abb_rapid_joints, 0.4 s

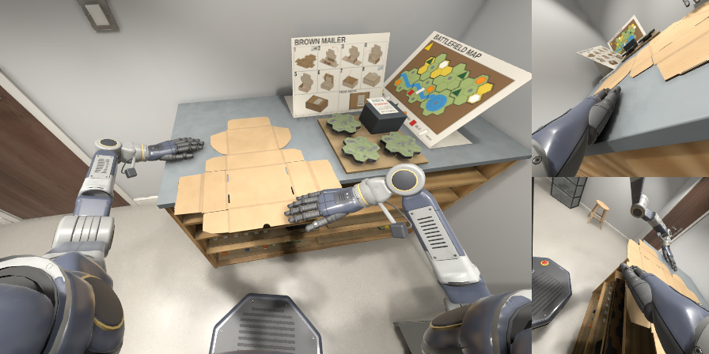R joints 68 43 -75 110 84 -93 -56, 360 -144 849, 0 9 -100, -2 100 8, 30, tips 56 104 74, 27 144 97, 4 153 102, -18 144 98, -39 121 88. L joints 47 58 -42 32 97 -81 -92, 605 357 800, 22 -34 -91, -50 77 -41, 30, tips 55 -104 74, 27 -144 96, 5 -153 102, -18 -145 97, -40 -123 85. Torso joints 512. Base. Head 3 51. Camera 109 5 1366, 62 4 -78, 6 -100 0
T_ROB_R: MoveAbsJ [67.8,43.3,-75.1,109.9,83.8,-92.7,-56.1], vmax, fine, tool0;
T_ROB_R: g_MoveTo 29.7;
T_ROB_R: Set_thumb [55.8,103.8,74.4];
T_ROB_R: Set_index [26.6,143.7,96.6];
T_ROB_R: Set_middle [4.4,153.3,102.0];
T_ROB_R: Set_ring [-17.9,144.4,97.8];
T_ROB_R: Set_little [-39.5,121.2,87.6];
T_ROB_L: MoveAbsJ [47.3,58.2,-42.4,32.3,96.9,-80.9,-92.3], vmax, fine, tool0;
T_ROB_L: g_MoveTo 29.7;
T_ROB_L: Set_thumb [55.3,-103.7,74.5];
T_ROB_L: Set_index [27.0,-143.6,96.4];
T_ROB_L: Set_middle [4.7,-153.2,102.3];
T_ROB_L: Set_ring [-18.0,-145.3,97.2];
T_ROB_L: Set_little [-40.2,-122.7,85.4];
Set_torso [511.5];
Set_base [0.0,0.0,0.0];
Set_head [3.4,51.5];

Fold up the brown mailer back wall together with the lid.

T_ROB_R: MoveAbsJ [71.6,39.3,-80.4,108.3,79.8,-91.1,-60.7], vmax, fine, tool0;
T_ROB_R: g_MoveTo 29.5;
T_ROB_R: Set_thumb [55.9,104.2,74.5];
T_ROB_R: Set_index [26.6,143.7,96.7];
T_ROB_R: Set_middle [4.2,152.7,102.6];
T_ROB_R: Set_ring [-18.1,144.9,97.0];
T_ROB_R: Set_little [-39.8,122.8,85.2];
T_ROB_L: MoveAbsJ [47.1,58.3,-42.3,31.7,96.9,-80.8,-93.0], vmax, fine, tool0;
T_ROB_L: Set_index [27.0,-144.1,96.8];
T_ROB_L: Set_middle [4.6,-153.1,102.3];
T_ROB_L: Set_ring [-17.6,-144.9,97.7];
T_ROB_L: Set_little [-40.3,-122.7,85.4];
Set_base [0.1,-0.1,0.0];
